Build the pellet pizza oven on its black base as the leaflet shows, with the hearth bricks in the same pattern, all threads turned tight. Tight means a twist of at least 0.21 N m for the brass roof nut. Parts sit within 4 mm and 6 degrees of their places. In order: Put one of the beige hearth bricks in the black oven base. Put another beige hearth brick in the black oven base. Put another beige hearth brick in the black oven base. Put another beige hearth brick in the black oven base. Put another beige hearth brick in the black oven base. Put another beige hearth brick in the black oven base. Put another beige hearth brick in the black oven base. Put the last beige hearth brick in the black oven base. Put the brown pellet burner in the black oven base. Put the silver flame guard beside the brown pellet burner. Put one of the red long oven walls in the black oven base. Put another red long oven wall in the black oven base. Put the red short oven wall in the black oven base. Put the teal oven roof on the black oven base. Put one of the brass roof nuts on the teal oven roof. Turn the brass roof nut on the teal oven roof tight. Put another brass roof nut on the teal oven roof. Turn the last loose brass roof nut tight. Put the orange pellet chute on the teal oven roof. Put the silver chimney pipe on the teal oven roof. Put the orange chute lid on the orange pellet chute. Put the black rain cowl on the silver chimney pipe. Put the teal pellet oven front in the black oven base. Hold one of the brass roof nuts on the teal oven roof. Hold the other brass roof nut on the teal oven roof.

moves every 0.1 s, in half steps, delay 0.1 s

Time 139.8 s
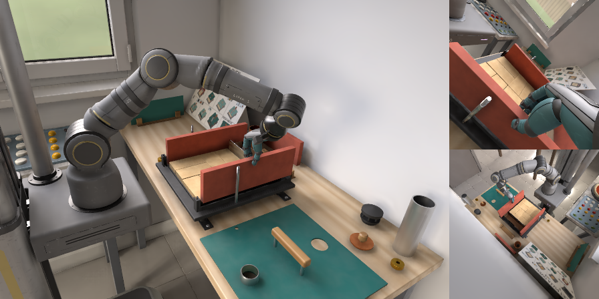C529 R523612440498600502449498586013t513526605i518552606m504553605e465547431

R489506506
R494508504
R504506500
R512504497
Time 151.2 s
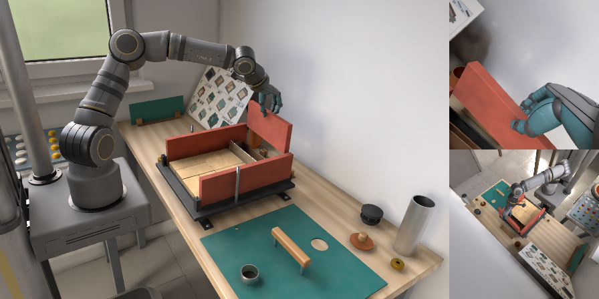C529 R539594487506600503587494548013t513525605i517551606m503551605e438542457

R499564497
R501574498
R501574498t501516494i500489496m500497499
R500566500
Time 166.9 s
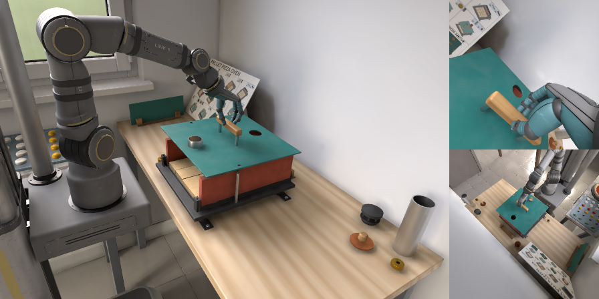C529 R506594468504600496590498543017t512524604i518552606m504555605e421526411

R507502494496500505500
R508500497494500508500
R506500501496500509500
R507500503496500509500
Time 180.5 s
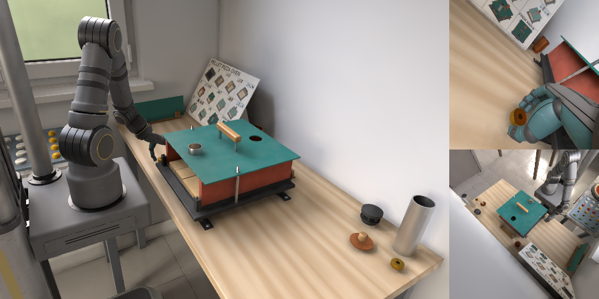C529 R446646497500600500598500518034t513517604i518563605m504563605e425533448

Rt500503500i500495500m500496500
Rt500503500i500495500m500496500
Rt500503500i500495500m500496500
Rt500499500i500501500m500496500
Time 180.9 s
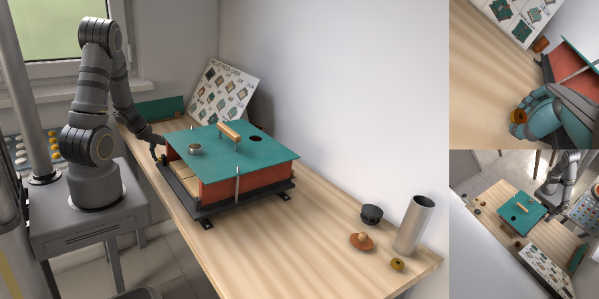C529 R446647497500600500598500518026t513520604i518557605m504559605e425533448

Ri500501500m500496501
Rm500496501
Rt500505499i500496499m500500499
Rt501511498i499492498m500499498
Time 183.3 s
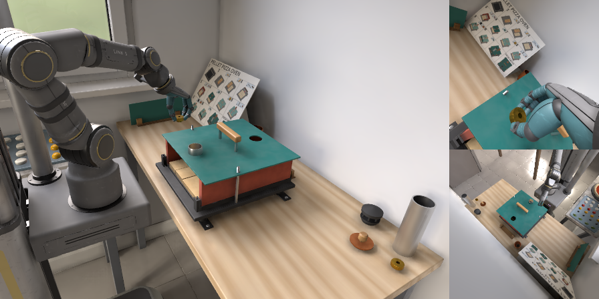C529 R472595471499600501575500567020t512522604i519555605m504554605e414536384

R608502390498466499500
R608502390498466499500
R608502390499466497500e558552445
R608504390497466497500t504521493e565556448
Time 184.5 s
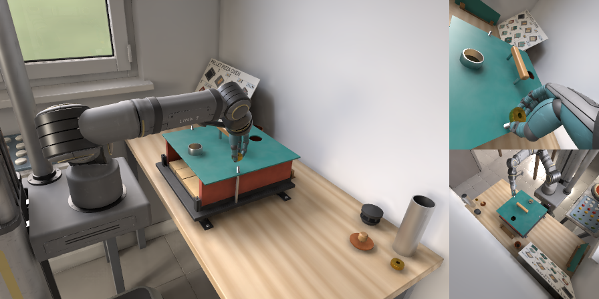C529 R513603428500600500535500594020t513522604i519555605m504553605e439559365

hold
hold
R502502501503502499500
R503508499505500498500
R501512498505500498500
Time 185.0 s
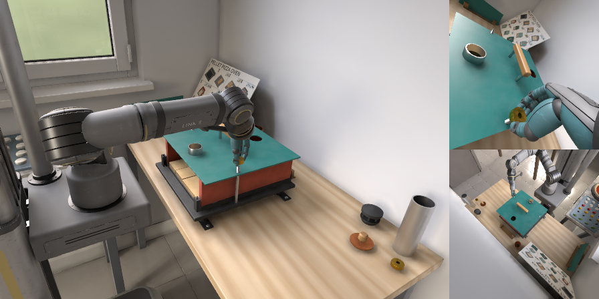C529 R514604428500600500534500594020t513522604i519555605m504553605e439559365

R501514498
R500514500i497483494
R501512503
hold
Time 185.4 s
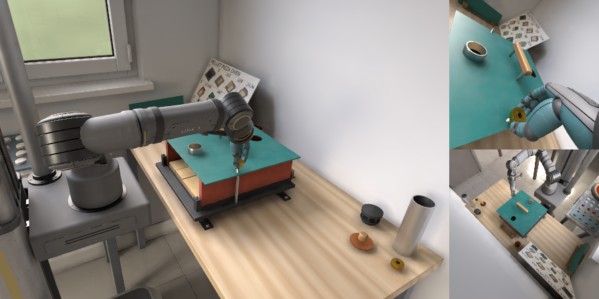C529 R514606428501600502534498594020t513522604i518556605m504553605e439561364

hold
hold
R500500500
hold
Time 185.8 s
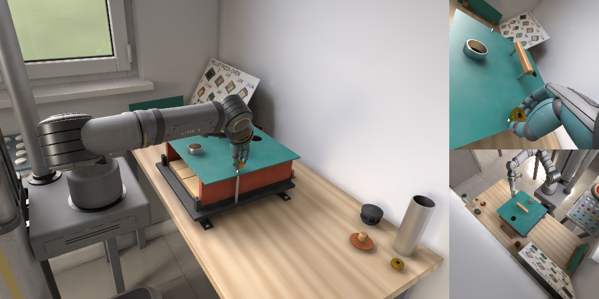C529 R514607428501600502534498594020t514522604i517556605m504553605e439561364

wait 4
R501500503
Rt501521493i500484494
hold
hold
R500510500
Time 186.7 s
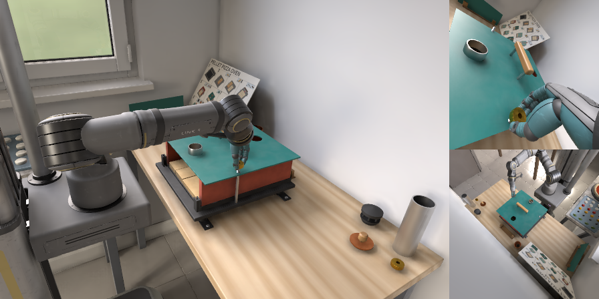C529 R514607428501600502534498594020t514522604i517555605m504553605e439561364

R500518500500502500500
R500518500500514500500
R502512501500526500500
R502504501500536500500
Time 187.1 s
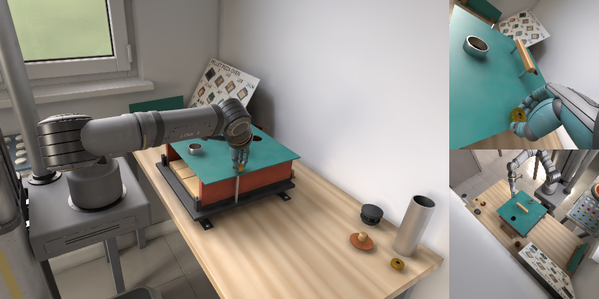C529 R514609428501600502539498592020t513522604i517555605m504553605e438560364

R501502503500540500500
R501502503500542500500
R501502503500542500500
R501502503500544500500
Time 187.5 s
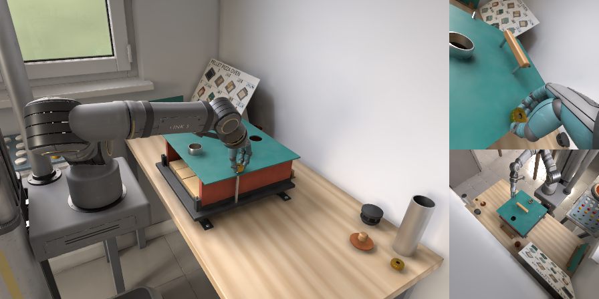C529 R514609428502600502558498581020t512521604i517555605m504553605e433553367

R502502501500544500500
R502502501500542500500
R502502501500542500500e473450545
R501502503500542500500
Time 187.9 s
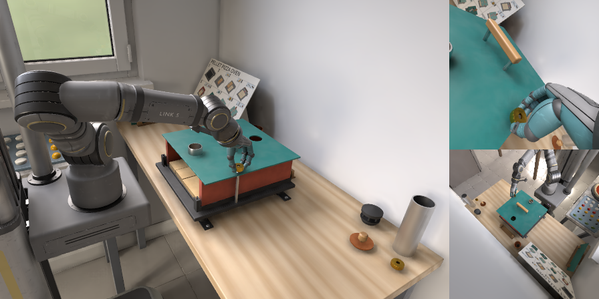C529 R514609428502600501573498568020t512521604i517555605m504553605e429547371

R501502503500544500500
R501502503500544500500
R501502503500544500500
R501502503500542500500
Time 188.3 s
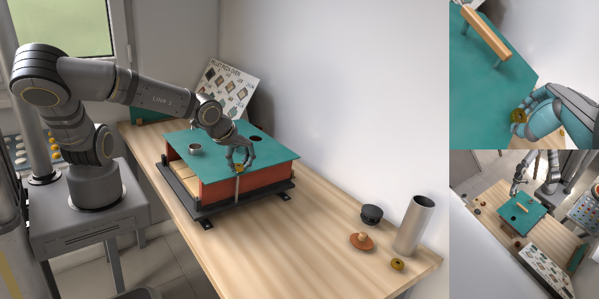C529 R514609428502600501589498546020t512521604i517555605m504553605e424536383

R502502501500542500500
R502502501500542500500
R502502501500540500500
R501502503500530500500
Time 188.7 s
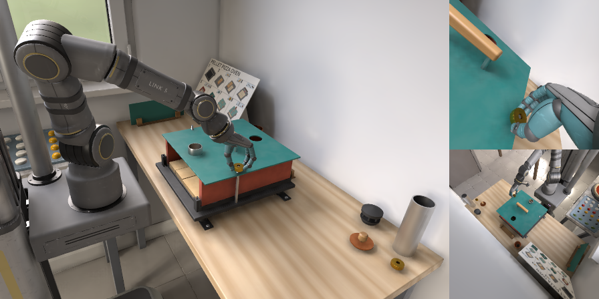C529 R514609428503600500596497528020t511521604i517555605m504553605e422531393

hold
hold
hold
hold
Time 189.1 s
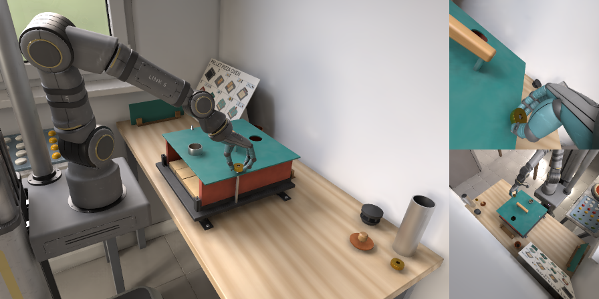C529 R514610428503600500598497517020t511522604i517555605m504554605e420528401

hold
Rt503511498i500492498m500497499
Rt501500500i500499500m500499500
Rt500499500i500501500m500501500
Rt500499500i500502500m500502500
Rt500499500i500502500m500502500
Rt500498500i500503500m500503500
Rt501492500i500508500m500510500
Rt502490500i500510500m500512500
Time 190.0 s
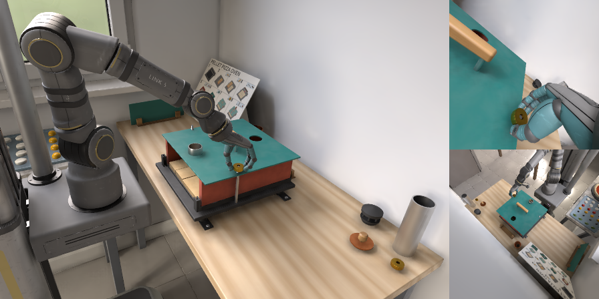C529 R514610428503600500598497518028t510518604i518559605m503558605e420528401

Rt502493500i500508500
hold
Ri500502500
hold
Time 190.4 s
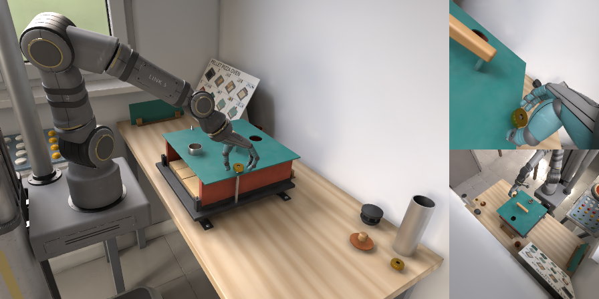C529 R514610428503600500598497518046t512510604i518568605m503569605e420528401

R502498501501500503500
R500496500500500504500
R500496500499500506500
hold
hold
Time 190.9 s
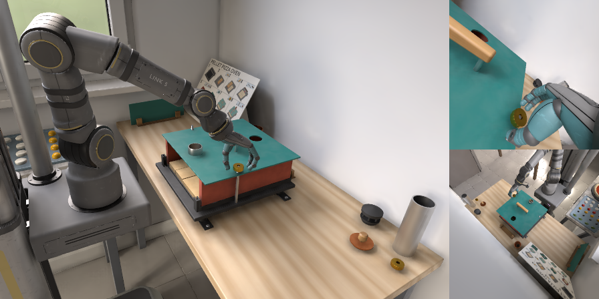C529 R513609428500600500598500518046t512510604i518568605m503569605e421528400

hold
hold
R514500504
R524500506
R529500513
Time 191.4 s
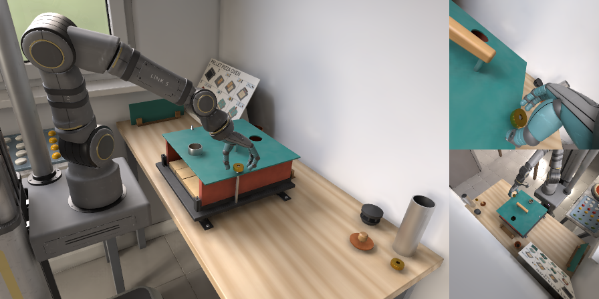C529 R514609428500600500598500517046t512510604i518568605m503569605e421528400

R527500519
R523500521
R523500521t501504500
R527500514
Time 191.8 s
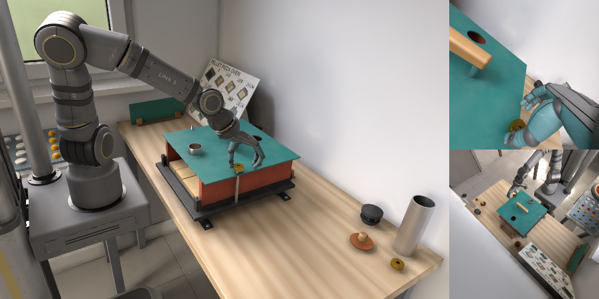C529 R518609432499600500598501518051t513505604i518568605m503569605e426527405

R528498506t500507500
R529498498t499509500
R527500488t497510500
R521500478t495510500
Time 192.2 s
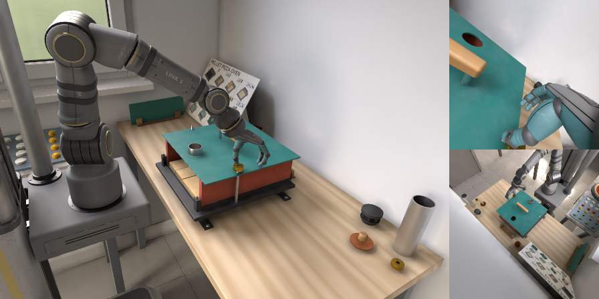C529 R522609433500600500598500517048t518508604i518568605m503569605e429528407

R512502473t492508500
R503502469t490504500
R493502471t490499500
R485502476t491494500
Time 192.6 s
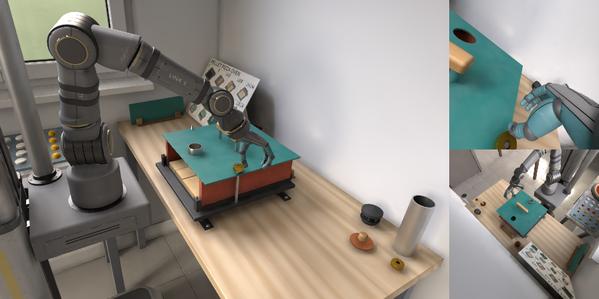C529 R524609429500600500599500517035t513521604i518568605m503569605e430528405

R477502483t494490500
R475502493t497488501
R473504501t500486501
R475504513t504486501
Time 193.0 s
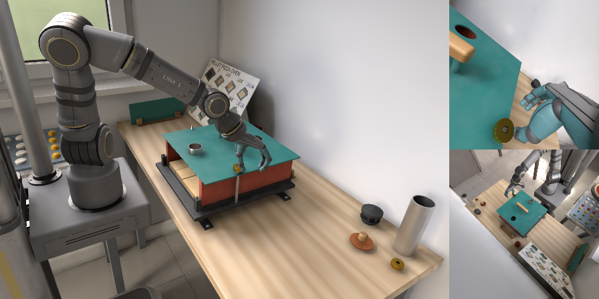C529 R521609427500600500598500518039t505517604i518568605m503569605e427528403

R478504519t506488500
R489502526t509492500
R497500527t510497501
R508500526t508501501
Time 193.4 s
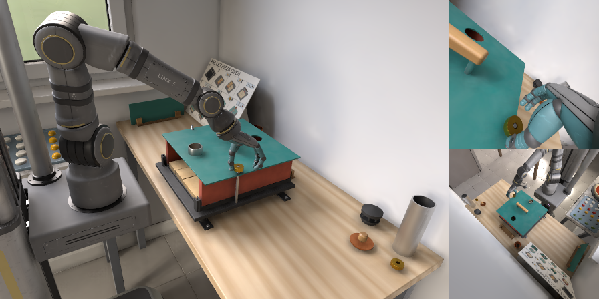C529 R518609430500600500598500518054t511502604i518568605m503569605e425527405

R515500520t505504501
R522500514t503505500
R525500507t499506500
R527498499t498507500
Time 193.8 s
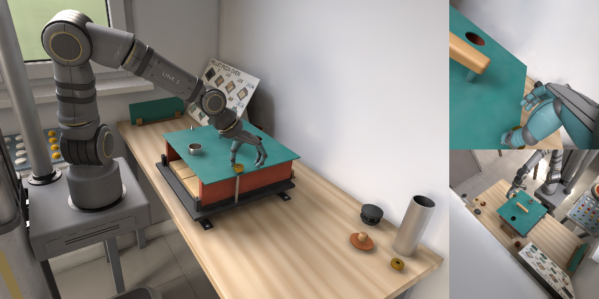C529 R520609433500600500598500518051t517505605i518568605m503569605e428527408

R525500489t496507500
R518500480t495507500
R512502473t493507500
R503502469t490505499
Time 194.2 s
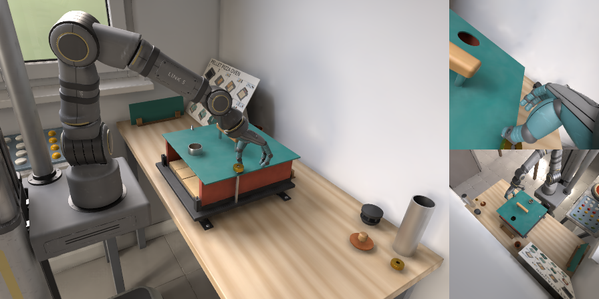C529 R523609432500600500599500517043t521513605i518568605m503569605e430527408

R495502467t488501499
R485502474t487495500
R478504481t490490500
R473504492t494487501
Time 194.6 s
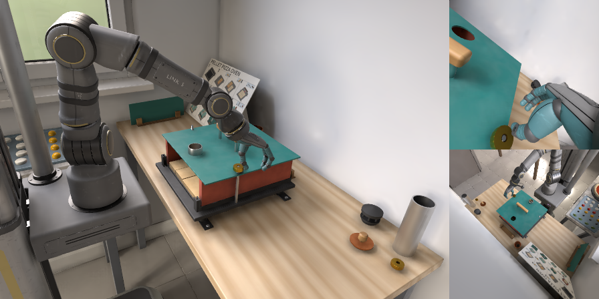C529 R522609427500600500598500517035t508521603i518568605m503569605e428528406

R471504500t498486501
R475502511t503486501
R480502520t506489501
R489502526t508493501
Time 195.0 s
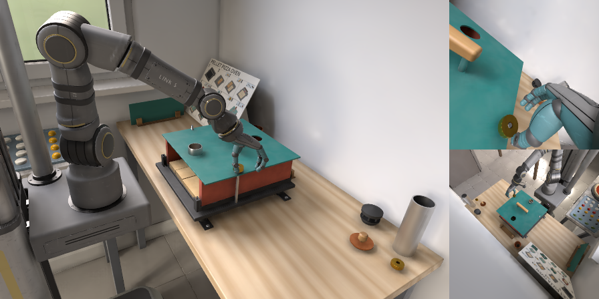C529 R519609427500600500598500518049t504507604i518568605m503569605e426527405

R497500527t508498500
R507500523t507502500
R515500520t505504500
R522500514t503506500
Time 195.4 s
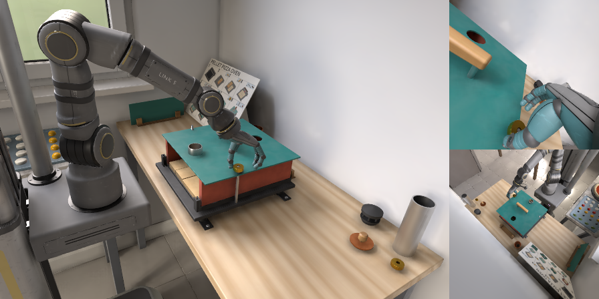C529 R518610431500600500598500518054t513502604i518568605m503569605e425527407

R525500507t501507500
R528500497t500507500e520502513
R525498487t498508501e519502502
R520500480t496509501e514504493
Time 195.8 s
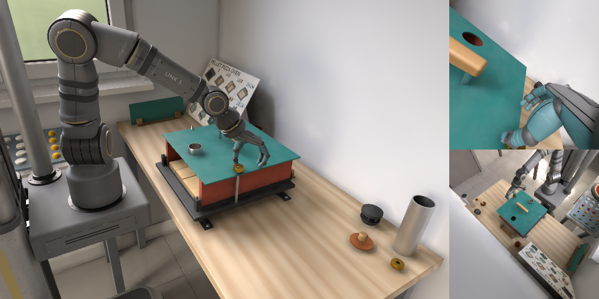C529 R521610433500600500598500518051t518505604i518568605m503569605e428527411

R514500473t493508500e508502486
R505502469t491506500e499502487
R495502467t490502500
R485502474t488497500
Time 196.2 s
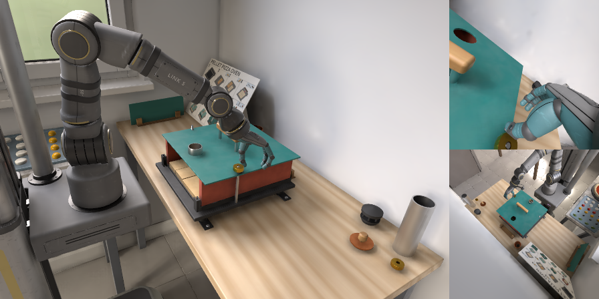C529 R524609429500600500599500517036t518520604i518568605m503569605e429527410

R478504481t489492500
R474504490t492488500
R471504500t496485500
R469504510t501484501
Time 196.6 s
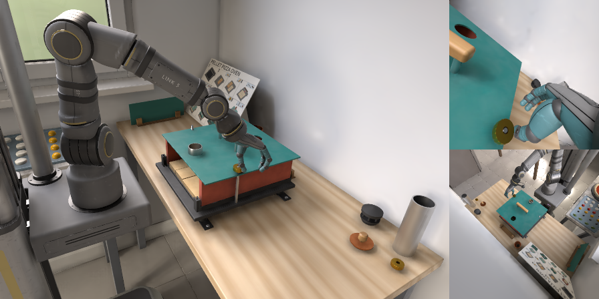C529 R521609427500600500598500518039t504517603i518568605m503569605e426527409

R469502517t505486501
R468502512t508490501
R469500506t508496500
R476500500t505504500
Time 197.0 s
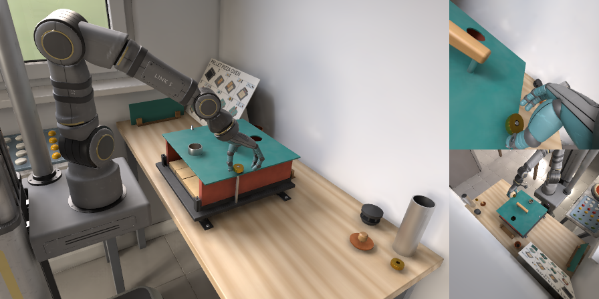C529 R515610429500600500598500518053t510503604i518568605m503569605e422527407

R486498498t502506500
Rt501506500
hold
hold
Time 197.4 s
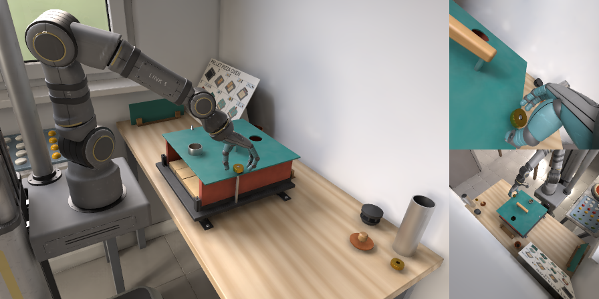C529 R513610428500600500598500518047t513509604i518568605m503569605e420527406

hold
R512502503
R524502506
R529502513
R527500519
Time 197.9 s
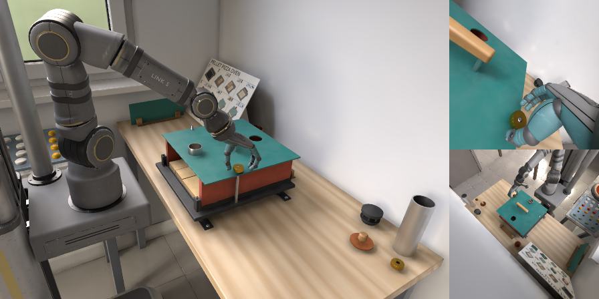C529 R516610429499600500598501518046t513510604i518568605m503569605e423527408

R523500521
R522500521500500500500
R524502515t500505501e519498561
R528500506t500508501e518500578
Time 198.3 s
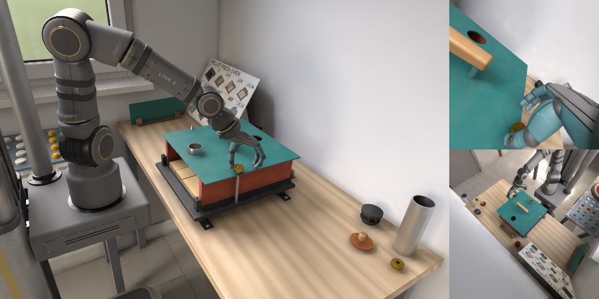C529 R518610432499600500598501518052t513504604i518568605m503569605e425526412

R530498496t500509500
R529496489t498511500
R522498479t496511500
R514498473t493509500
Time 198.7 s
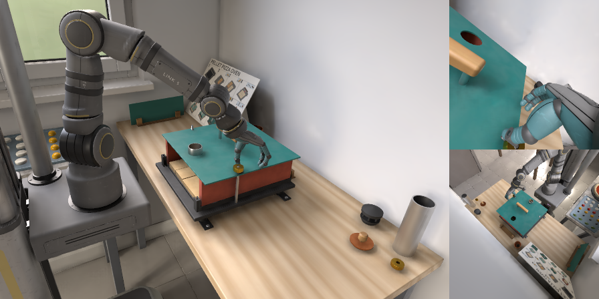C529 R522610433499600500598501517047t519509605i518568605m503569605e428526423

R503500469t491505499
R494500469t490500499
R485502474t490495500
R478502481t492491500
